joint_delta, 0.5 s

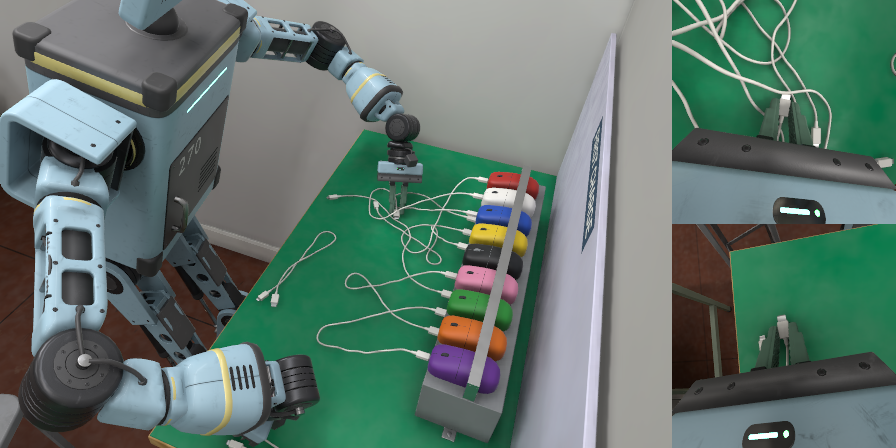R joints 80 64 -99 99 94 -86 -144, 295 -384 19, -53 2 -85, 3 100 0, 14. L joints 72 56 -84 89 101 -49 -60, 475 269 16, 10 -51 -85, -98 -18 0, 14. Torso joints 486. Base. Camera 555 -798 917, -16 72 -67, 97 24 3

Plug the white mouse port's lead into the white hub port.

R532563551541586476619486 L535552514597461485620486
